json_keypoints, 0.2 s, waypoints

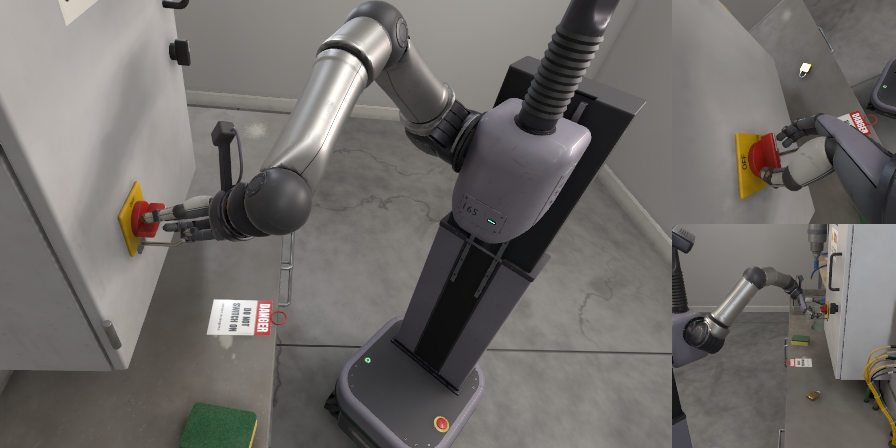R 593 -259 1134, 68 -69 -25, -60 -33 -73, 40, tips 13 13 104, 20 66 105, 5 66 105, -9 34 55. Camera 765 151 1531, -59 -44 -68, -67 73 11
{"arm": {"points": [511.1, -176.1, 1163.8, 610.8, -249.0, 1156.4, 574.9, -268.8, 1112.3], "thumb": [12.8, 12.9, 104.2], "index": [19.7, 65.6, 105.2], "middle": [5.1, 65.9, 105.4], "ring": [-8.6, 33.7, 55.3]}}

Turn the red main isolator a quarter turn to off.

{"arm": {"points": [513.2, -178.7, 1162.9, 613.2, -251.3, 1155.9, 577.1, -271.4, 1111.5], "thumb": [12.9, 12.6, 104.2], "index": [19.7, 66.2, 105.2], "ring": [-8.7, 33.7, 54.6]}}
